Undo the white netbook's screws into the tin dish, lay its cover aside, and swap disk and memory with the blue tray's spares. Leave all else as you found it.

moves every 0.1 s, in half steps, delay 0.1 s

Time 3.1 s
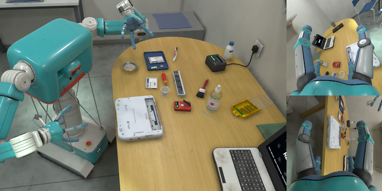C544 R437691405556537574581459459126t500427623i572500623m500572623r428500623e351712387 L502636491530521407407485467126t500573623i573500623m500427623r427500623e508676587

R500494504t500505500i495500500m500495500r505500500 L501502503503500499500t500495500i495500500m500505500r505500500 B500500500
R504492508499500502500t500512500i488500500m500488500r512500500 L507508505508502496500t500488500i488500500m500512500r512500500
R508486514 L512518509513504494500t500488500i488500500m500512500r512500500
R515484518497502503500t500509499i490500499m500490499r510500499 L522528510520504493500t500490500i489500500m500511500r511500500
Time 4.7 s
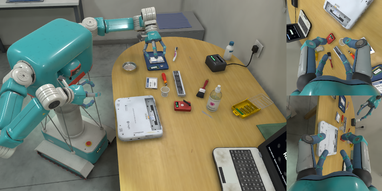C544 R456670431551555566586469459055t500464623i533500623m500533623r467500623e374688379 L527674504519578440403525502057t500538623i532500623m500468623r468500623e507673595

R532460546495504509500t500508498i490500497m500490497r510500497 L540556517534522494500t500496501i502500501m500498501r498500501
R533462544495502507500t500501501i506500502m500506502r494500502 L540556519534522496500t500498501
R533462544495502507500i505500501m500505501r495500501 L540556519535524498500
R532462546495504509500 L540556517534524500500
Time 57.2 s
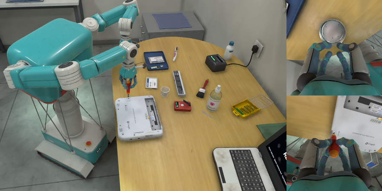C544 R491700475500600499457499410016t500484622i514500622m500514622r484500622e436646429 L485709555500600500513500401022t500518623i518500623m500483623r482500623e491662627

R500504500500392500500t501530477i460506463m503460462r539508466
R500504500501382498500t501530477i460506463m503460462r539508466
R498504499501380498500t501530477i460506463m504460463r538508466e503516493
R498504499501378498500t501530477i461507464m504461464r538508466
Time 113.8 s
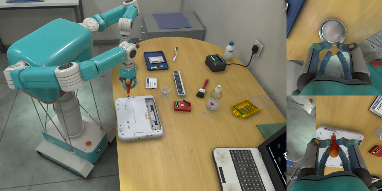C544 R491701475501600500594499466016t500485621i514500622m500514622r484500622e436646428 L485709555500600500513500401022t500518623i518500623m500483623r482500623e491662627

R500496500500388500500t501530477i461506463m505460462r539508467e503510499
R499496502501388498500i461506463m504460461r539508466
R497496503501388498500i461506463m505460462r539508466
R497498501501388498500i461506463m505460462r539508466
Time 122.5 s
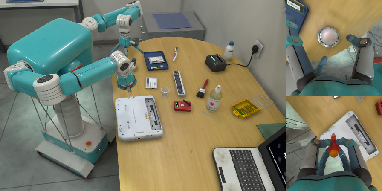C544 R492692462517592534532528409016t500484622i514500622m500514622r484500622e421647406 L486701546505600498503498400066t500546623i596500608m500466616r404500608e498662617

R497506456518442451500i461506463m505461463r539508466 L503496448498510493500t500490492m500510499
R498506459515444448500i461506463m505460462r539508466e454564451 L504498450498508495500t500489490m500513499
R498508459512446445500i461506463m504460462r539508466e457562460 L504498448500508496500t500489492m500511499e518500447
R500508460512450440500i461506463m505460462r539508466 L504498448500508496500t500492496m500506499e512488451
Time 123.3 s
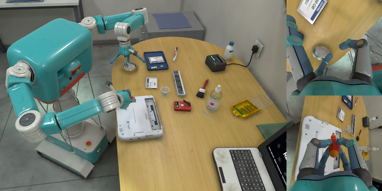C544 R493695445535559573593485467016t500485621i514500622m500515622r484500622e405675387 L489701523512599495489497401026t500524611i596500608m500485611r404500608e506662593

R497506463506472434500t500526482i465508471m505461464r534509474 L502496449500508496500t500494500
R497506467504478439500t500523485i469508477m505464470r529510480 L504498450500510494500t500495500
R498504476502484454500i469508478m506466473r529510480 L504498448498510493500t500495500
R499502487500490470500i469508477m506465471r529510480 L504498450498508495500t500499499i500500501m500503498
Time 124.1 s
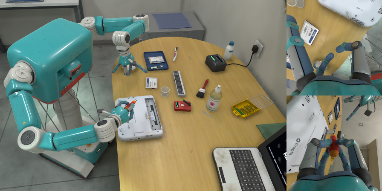C544 R493697435541529586573432489017t500484622i514500622m500514622r484500622e400696388 L492701500519598493476498403011t500514610i595500609m500490609r405500609e507662571

Ri469508477m505464470r529510480 L504498450500508496500r497500497
Ri469508477m505464470r529510480 L504498448500510494500i502500498r497500497
Ri469508477m505464470r529510480 L503496448498510493500
Ri469508477m505464470r529510480 L501498451498508493500
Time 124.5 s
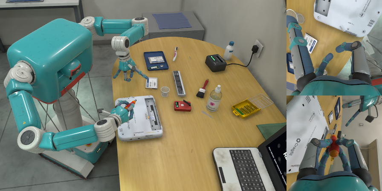C544 R493697436541530586573432489017t500484622i514500622m500514622r484500622e400695388 L493701489522597491469499405014t500514611i595500610m500487611r406500611e505662561

Ri469508477m505464470r529510480 L502506460500506496500
Ri469508477m505464470r529510480 L503514469499506497500
Ri469508477m505464470r529510480 L501520481
Ri469508477m505464470r529510480 L499522491501502498500
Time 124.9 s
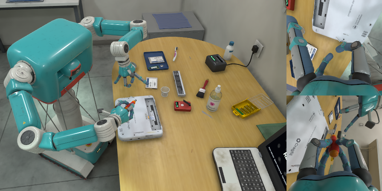C544 R493697436541530586573432489017t500484622i514500622m500514622r484500622e400695388 L494703480525596490464500407014t500514611i595500610m500487611r407500611e503662553

Ri469508477m505464470r529510480 L499520497
Ri469508477m505464470r529510480 L497520501
Ri469508477m505464470r529510480 L499522502
Ri469508477m505464470r530510480 L499520502
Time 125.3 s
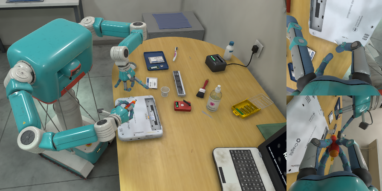C544 R493697436541530586573432489017t500484622i514500622m500514622r484500622e400695388 L494708479526596490463500407014t500514611i595500610m500487611r407500611e503665552

Ri469508477m505464470r530510480 L497510501
Ri469508477m505464470r529510480
Ri469508477m505464470r530510479 L498498499
Ri469508477m505464470r530510479
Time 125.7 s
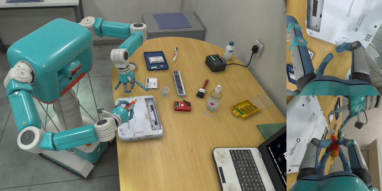C544 R493697436541530586573432489017t500484622i514500622m500514622r484500622e400695388 L494711479526596490463500407014t500514611i595500610m500487611r407500611e503666553

Ri469508477m505464470r530510479 L499500502
Ri469508477m505464470r530510479 L499510502
Ri469508477m505464470r530510479 L502524501500502500500
Ri469508477m505464470r530510479 L502532501
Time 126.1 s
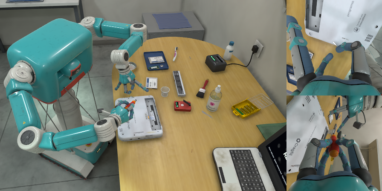C544 R493697436541530586573432489017t500484622i514500622m500514622r484500622e400695388 L495713479526596490463500407014t500514611i595500610m500487611r407500611e503667553

Ri469508477m505464470r530510479 L500530500500502500500
Ri469508477m505464470r530510479 L498524499
Ri469508477m505464470r530510479 L499520502
Ri469508477m505464470r530510479 L499518502
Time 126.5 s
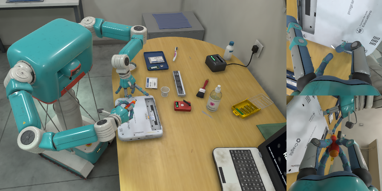C544 R493697436541530586573432489017t500484622i514500622m500514622r484500622e400695388 L495719478525596490462500408014t500514611i595500610m500487611r407500611e504671553

Ri469508477m505464470r530510479 L499514502
Ri469508477m505464470r530510479 L498508499
Ri469508477m505464470r530510479
Ri469508477m505464470r530510479
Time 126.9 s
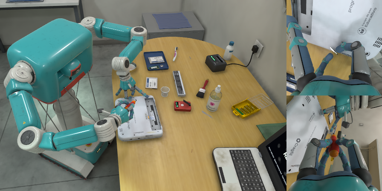C544 R493697436541530586573432489017t500484622i514500622m500514622r484500622e400695388 L495722478525596490462500408014t500514611i595500610m500487611r407500611e504673553

Ri469508477m505464470r530510479 L499496502
Ri469508477m505464470r530510479
Ri469508477m505464470r530510479
Ri469508477m505464470r530510479
Ri469508477m505464470r530510479
Ri469508477m505464470r530510479 L498498499
Ri469508477m505464470r530510479 L498500499
Ri469508477m505464470r530510479 L499502502
Ri469508477m505464470r530510479 L499502502
Ri469508477m505464470r530510479
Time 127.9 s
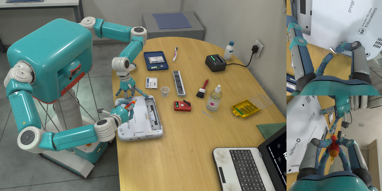C544 R493697436541530586573432489017t500484622i514500622m500514622r484500622e400695388 L495723478525596490462500408014t500514611i595500610m500487611r407500611e504673553

Ri469508477m505464470r530510479
Ri469508477m505464470r530510479 Lt500500501
Ri469508477m505464470r530510479 L499500502
Ri469508477m505465470r530510479
Ri469508477m505465470r530510479
Ri469508477m505465470r530510479 L499498502
Ri469508477m505464470r530510479 Lt500496501i502500498m500504501r497500497
Ri469508477m505464470r530510479
Ri469508477m505465470r530510479 Lt500496500m500505500
Ri469508477m505465470r530510479 Lt500496500m500506499
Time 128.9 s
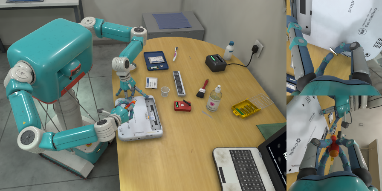C544 R493697436541530586573432489017t500484622i514500622m500514622r484500622e400695388 L495723478525596490462500408008t500510611i595500610m500489612r407500611e504673553

Ri469508477m505465470r530510479 Lt500496500i502500498m500506499
Ri469508477m505465470r530510479 Lt500496501m500505500
Ri469508477m505465470r530510479 Lm500502500
Ri469508477m505465470r530510479 Lt500499499i501500499m500503497r497500498
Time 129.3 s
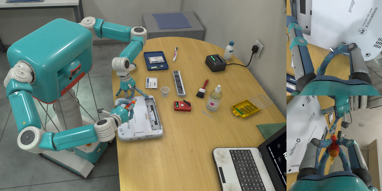C544 R493697436541530586573432489017t500484622i514500622m500514622r484500622e400695388 L495723478525596490462500408000t500506611i594500610m500494612r407500611e504673553

Ri469508477m505465470r530510479 Lt500498497i499500501m500506494r501500500
Ri469508477m505465470r530510479 Li496500503r503500502
Ri469508477m505465470r530510479 Lt500496498i495500504m500507496r505500504
Ri469508477m505465470r530510479 Lr505500504
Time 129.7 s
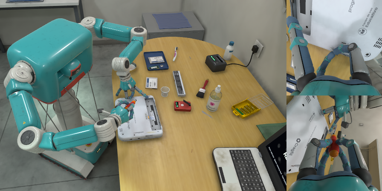C544 R493697436541530586573432489017t500484622i514500622m500514622r484500622e400695388 L495723478525596490462500408000t500507610i592500612m500494611r408500612e504673553

Ri469508477m505465470r530510479 Li495500503m500506497r506500504
Ri469508477m505465470r530510479 L497498501i497500502r506500504
Ri469508477m505465470r530510479 L497496501t500496497i497500502r505500503
Ri469508477m505465470r530510479 L498492499i496500503r505500503
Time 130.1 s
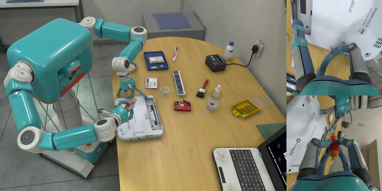C544 R493697436541530586573432489017t500484622i514500622m500514622r484500622e400695388 L495723478525596490462500408000t500507611i586500616m500494611r414500617e504673553

Ri469508477m505465470r530510479 L499488497
Ri469508477m505465470r530510479 L500486494i498500501r503500502
Ri469508477m505465470r530510479 L502488490i501500499r502500501
Ri469508477m505465470r530510479 L499490491
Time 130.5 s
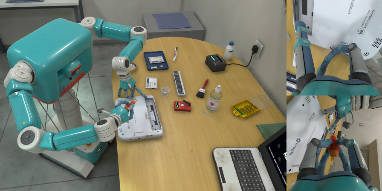C544 R493697436541530586573432489017t500484622i514500622m500514622r484500622e400695388 L495721478525596490462500408000t500507611i583500619m500494611r419500619e503672552

Ri469508477m505465470r530510479 Li499500500
Ri469508477m505465470r530510479
Ri469508477m505465470r530510479 L500496500i497500502r501500500
Ri469508477m505465470r530510479 Li496500502
Ri469508477m505465470r530510479 L499492502497512501500
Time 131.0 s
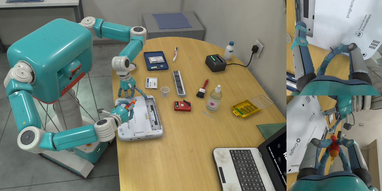C544 R493697436541530586573432489017t500484622i514500622m500514622r484500622e400695388 L495720477525596490462500408000t500507611i582500619m500494611r421500620e503672551

Ri469508477m505465471r530510479 L499482504496530505500
Ri469508477m505465471r530510479 L500474506495544507500
Ri469508477m505465470r530510479 L500472504493548508500
Ri469508477m505465470r530510479 L501476503492550505500
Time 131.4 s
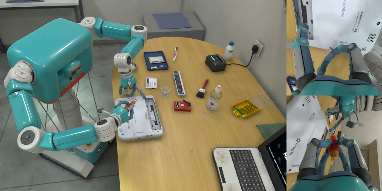C544 R493697436541530586573432489017t500484622i514500622m500514622r484500622e400695388 L495717477520596483445497416000t500507611i579500620m500494611r421500620e504671555

Ri469508477m505465471r530510479 L504478501490550503500
Ri469508477m505465471r530510479 L506480500489548502500
Ri469508477m505465471r530510479 L509482499489548502500
Ri469508477m505465471r530510479 L512486496489548502500
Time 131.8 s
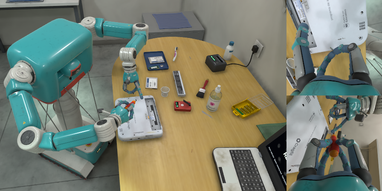C544 R493697436541530586573432489017t500484622i514500622m500514622r484500622e400695388 L496713477509595471419490442000t500507611i579500620m500494611r421500620e506671563

Ri469508477m505465471r530510479 L518488492487548501500
Ri469508477m505465471r530510479 L521492491485548499500
Ri469508477m505465471r530510479 L521494491482548496500
Ri469508477m505465471r530510479 L521494491481546495500
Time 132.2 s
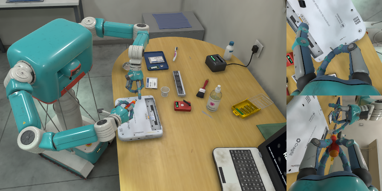C544 R493697436541530586573432489017t500484622i514500622m500514622r484500622e400695388 L500711475496592461404486476000t500507611i579500620m500494611r421500620e507675567

Ri469508477m505465471r530510479 L521494491481546495500
Ri469508477m505465471r530510479 L521494489479544494500
Ri469508477m505465471r530510479 L519494488477544493500
Ri469508477m505465471r530510479 L519496488476544491500
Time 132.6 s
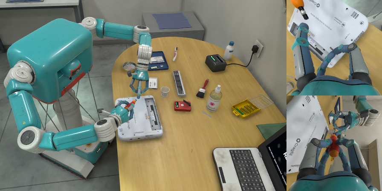C544 R493697436541530586573432489017t500484622i514500622m500514622r484500622e400695388 L504710472485586451401489511000t500507611i579500620m500494611r421500620e507679569

Ri469508477m505465471r530510479 L521494489476542491500t500495496m500505497
Ri469508477m505465471r530510479 L515496493479532492500
Ri469508477m505465471r530510479 L505496498489516496500
Ri469508477m505465471r530510479
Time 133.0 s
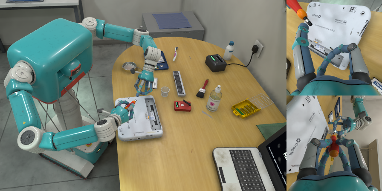C544 R493697436541530586573432489017t500484622i514500622m500514622r484500622e400695388 L508709470474578443408499540000t500506611i579500620m500494612r421500620e507684569

Ri469508477m505465471r530510479 L498496499t500496497i501500500m500505497r499500500
Ri469508477m505465471r530510479 Lt500496496i501500499
R502498507i469508477m505465471r530510479 Lt500497497i503500499m500504498r498500499
R507502520i469508477m505465471r530510479 Lt500496497i503500498m500505497r498500499
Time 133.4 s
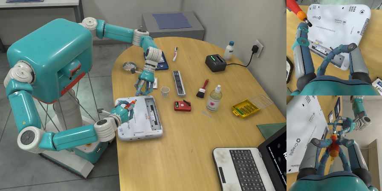C544 R493697436541530586573432489017t500484622i514500622m500514622r484500622e400695388 L509709470474577442409500542000t500506611i579500620m500494612r420500620e507684569

R512506530i469508477m505465471r530510479e511500506 Lt500497498i503500498m500504497r497500498
R511506532i469508477m505465471r530510479 Lt500498499i503500498r496500498
R510504529i469508477m505465471r530510479 Lt500499500i503500498m500504497
R509506527i469508477m505465471r530510479 Li503500498r497500498
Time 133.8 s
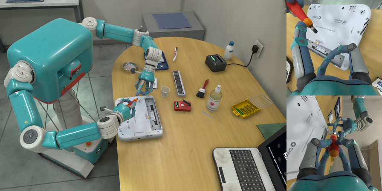C544 R495699441541530586573432489017t500484622i514500622m500514622r484500622e402696389 L509709470474577443409500542000t500505610i583500618m500495612r417500618e507684569

R511506523i469508477m505465471r530510479 Li502500499r499500499
R507504520i469508477m505465471r530510479 Lt500498499i501500500m500505497r501500500
R506502517i469508477m505465471r530510479 Li498500501m500506496r502500501
R504502517i469508477m505465471r530510479 Lt500497498i496500502r503500502
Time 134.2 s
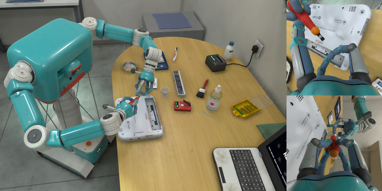C544 R498701446541530586573432489017t500484622i514500622m500514622r484500622e404697391 L509709470474577443409500542000t500505610i586500616m500495611r415500617e507684569

R505502515i469508477m505465471r530510479 Lt500499499i498500501m500504497r501500501
R505502515i469508477m505465471r530510479 Li501500500r499500500
R504500512i469508477m505465471r530510479 Li502500499m500503497r498500499
R502498507i469508477m505465471r530510479 Li502500499r498500499
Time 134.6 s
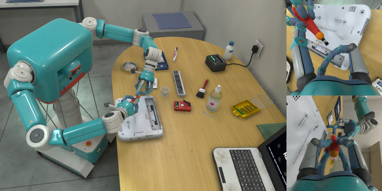C544 R499702449541530586573432489017t500484622i514500622m500514622r484500622e406698392 L509709470474577443409500542000t500505610i584500618m500495611r417500618e507684569

Ri469508477m505465471r530510479 Lr498500499
Ri469508477m505465471r530510479 Li502500499m500503498
Ri469508477m505465471r530510479 Li501500499
R497496497i469508477m505465471r530510479 Lt500500499i501500499m500502498r499500499
R493494491i469508477m505465471r530510479 Lt500504500i505500496m500497499r495500496
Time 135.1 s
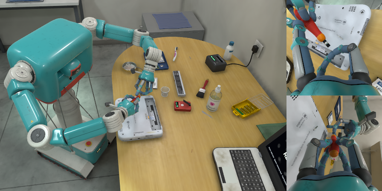C544 R499702450541530586573432489017t500484622i514500622m500514622r484500622e406698393 L509709470474577443409500542000t500505610i586500617m500495611r414500616e507684569

R487490478i469508477m505465471r530510479 Lt500508501i509500493m500492500r492500494
R481484465i469508477m505465471r530510479 Lt500508501i509500493m500491500r491500493
R475480452i469508477m505465471r530510479
R469480446i469508477m505465471r530510479e469486480
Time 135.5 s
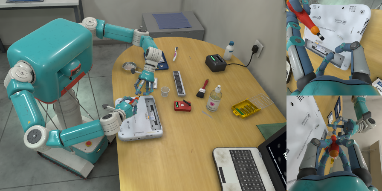C544 R497700444541530586573432489017t500484622i514500622m500514622r484500622e404697391 L509709470474577442409500542012t500513611i594500610m500488611r406500610e507684569

R463488445503500499500i469508477m505465471r530510479e463492480 L497496501504496501500
R457502450505500498500i469508477m505465471r530510479e456506481 L496496499508488507500
R450516456506500496500i469508477m505465471r530510479 L493496497515474516500
R448524461508500496500i469508477m505465471r530510479 L489498496525456524500
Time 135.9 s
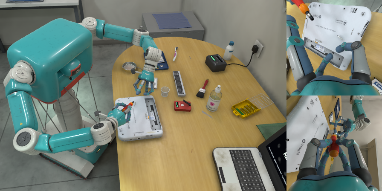C544 R489699432542527587572432487017t500484622i514500622m500514622r484500622e396696387 L508709470474579444407495536015t500514611i596500609m500486611r404500609e507684569

R451526467508500495500i469508477m505465471r530510479 L488496493531440531500
R454526470508498496500i469508477m505465471r530510479 L486496491534430534500
R464522476505498498500i469508477m505465471r530510479 L486496493536424535500
R477512483503500497500i469508477m505465471r530510479 L484496492537422533500
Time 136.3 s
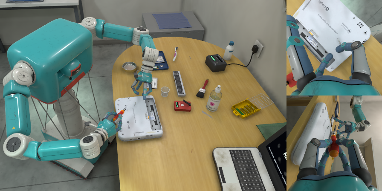C544 R479705425542521588570431483017t500484622i514500622m500514622r484500622e385702385 L506709468478585452406468487015t500514611i596500609m500486611r404500609e507679565

R486504491i469508477m505465471r530510479 L484496492536420530500
Ri469508477m505465471r530510479 L486496493534418528500
Ri469508477m505465471r530510479 L484496492533416525500
Ri469508477m505465471r530510479 L484496492530416522500
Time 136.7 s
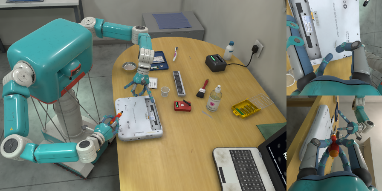C544 R477707423542520588569430482017t500484622i514500622m500514622r484500622e382703384 L503709466483591463440461430015t500514611i596500609m500486611r404500609e505673558

Ri469508477m505465471r530510479 L484498492529416519500
Ri469508477m505465471r530510479 L488498493528414517500
Ri469508477m505465471r530510479 L489500494527414514500
Ri469508477m505465471r530510479 L491504495526412512500
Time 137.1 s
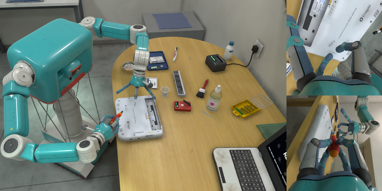C544 R477707423542520588570430482017t500484622i514500622m500514622r484500622e382703384 L500710465489596475500474403015t500514611i596500609m500486611r404500609e503668551

Ri469508477m505465471r530510479 L494508498524412511500
Ri469508477m505465471r530510479 L496510499522412508500
Ri469508477m505465471r530510479 L498512499521410506500
Ri469508477m505465471r530510479 L498512499521410501500
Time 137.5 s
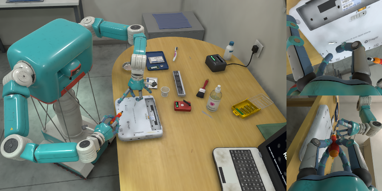C544 R477707423542520588570430482017t500484622i514500622m500514622r484500622e382703384 L500712464494599486561493421015t500514611i596500609m500486611r404500609e500665545

Ri469508477m505465471r530510479 L498512499520408499500
Ri469508477m505465471r530510479 L498512499518408496500
R497498501i469508477m505465471r530510479 L498510499514430497500
Ri469508477m505465471r530510479 L498502499505466498500
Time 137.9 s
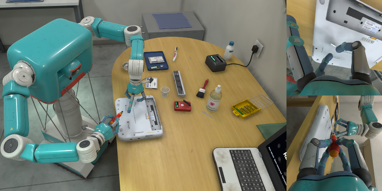C544 R477707423542520588570430482017t500484622i514500622m500514622r484500622e382703384 L500716464499600499597500475015t500514611i596500609m500486611r404500609e496664538

Ri469508477m505465471r530510479 L499498502501492498500
Ri469508477m505465471r530510479
Ri469508477m505465471r530510479
Ri469508477m505465471r530510479 L498504499
Ri469508477m505465471r530510479 L497518501500502500500
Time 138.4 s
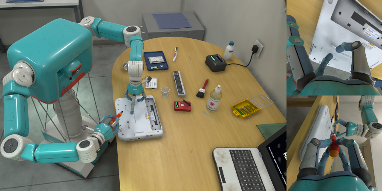C544 R477707423542520588570430482017t500484622i514500622m500514622r484500622e382703385 L500716464500600500599500483015t500514611i596500609m500486611r404500609e495663537

Ri469508477m505465471r530510479 L497526501
Ri469508477m505465471r530510479 L497522501500502500500
Ri469508477m505465471r530510479 L498516499
Ri469508477m505465471r530510479 L498514499
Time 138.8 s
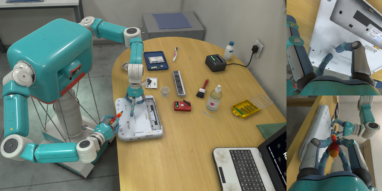C544 R477707423542520588570430482017t500484622i514500622m500514622r484500622e382703385 L500721464500600500598500482015t500514611i596500609m500486611r404500609e495666537

Ri469508477m505465471r530510479 L499510502
Ri469508477m505465471r530510479
Ri469508477m505465471r530510479
Ri469508477m505465471r530510479 Lt500500501m500500501
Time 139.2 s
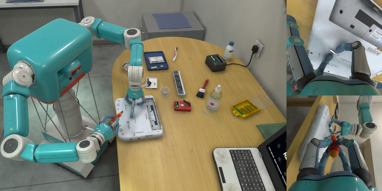C544 R477707423542520588570430482017t500484622i514500622m500514622r484500622e382703385 L500723464500600500598500482015t500514611i596500609m500486611r404500609e495667537

Ri469508477m505465471r530510479
Ri469508477m505465471r530510479 Lt500496501m500504501
Ri469508477m505465471r530510479 Lt500495500m500505500
Ri469508477m505465471r530510479 Lt500495500m500505500
Ri469508477m505465471r530510479 Lt500495500m500505500
Ri469508477m505465471r530510479 Lt500495500m500505500
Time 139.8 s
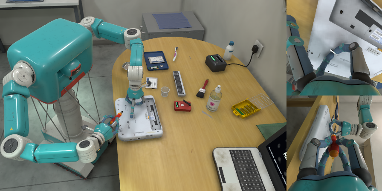C544 R477707423542520588570430482017t500484622i514500622m500514622r484500622e382703385 L500723464500600500598500482005t500509611i596500609m500490611r404500609e495667537

Ri469508477m505465471r530510479 Lt500495500m500505500
Ri469508477m505465471r530510479 Lt500496500m500505500
Ri469508477m505465471r530510479 Lt500499499i500500501m500503498
Ri469508477m505465471r530510479 Lt500498497i495500504m500505495r503500503
